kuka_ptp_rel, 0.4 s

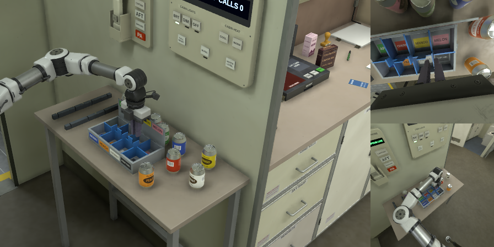R joints -25 96 84 97 84 96 95, 724 -207 116, 0 1 -100, 23 -97 0, 11. Torso joints 630. Base. Camera 5 -1488 1152, 49 67 -56, 82 -57 4

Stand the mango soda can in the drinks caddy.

PTP_REL {A1 0.13, A2 -0.05, A3 0.15, A4 -0.18, A5 0.06, A6 -0.07, A7 -0.08}
SET_base({forward 1.0, left -1.9, turn_left 0.01})
